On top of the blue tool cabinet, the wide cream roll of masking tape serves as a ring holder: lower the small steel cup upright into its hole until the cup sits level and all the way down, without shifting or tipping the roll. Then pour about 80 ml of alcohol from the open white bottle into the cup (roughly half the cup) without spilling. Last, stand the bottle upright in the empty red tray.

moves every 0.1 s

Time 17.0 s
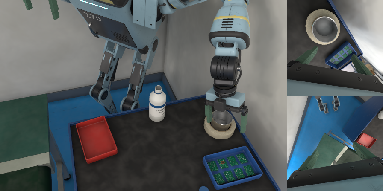C547 R415621454500600500587500451110e369589512 L568687384516593468575467442110e570596468

L478496472484512497500e501504497
L472496473484513499500e501504497
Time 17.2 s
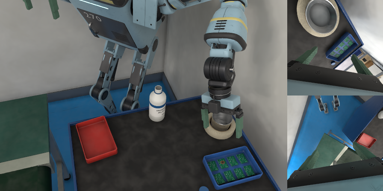C547 R415621454500600500587500451110e369589512 L563686378514588455568459440110e570597467

L466494474483515501500e501504497
L461491477483517503500e501503498
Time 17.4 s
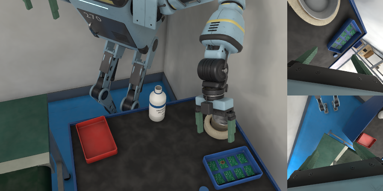C547 R415621454500600500587500451110e369589512 L555685373507582443562452438110e570598466

L458489480483519506500e501502499
L459486485484519509500e500499500
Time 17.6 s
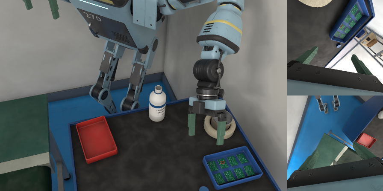C547 R415621454500600500587500451110e369589512 L546682369494574433556447436110e570598466

L464485492487518510500e499496502
L471486499490517511500e498495504
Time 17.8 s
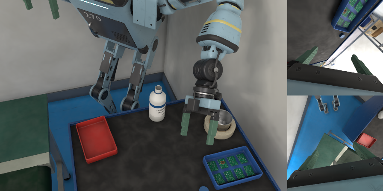C547 R415621454500600500587500451110e369589512 L539679367480567429551445434110e570598466

L476488506493517512500e498494505
L480490512497516512500e498493505
